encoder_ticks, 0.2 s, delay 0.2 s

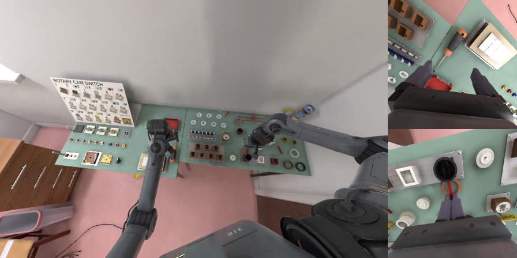R joints 20 74 -53 112 -65 -26 142, 300 -398 47, 0 0 -100, 43 90 0, 6. L joints 15 -4 -29 96 11 -111 19, 461 46 126, 0 0 -100, 0 100 0, 94. Torso joints 591. Base. Camera 215 -19 820, 37 -13 -92, -33 -94 0
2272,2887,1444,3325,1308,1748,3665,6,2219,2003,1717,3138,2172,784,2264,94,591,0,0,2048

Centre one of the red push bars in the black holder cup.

2249,2902,1437,3364,1327,1731,3684,0,2219,2003,1717,3138,2172,784,2264,94,591,0,0,2048
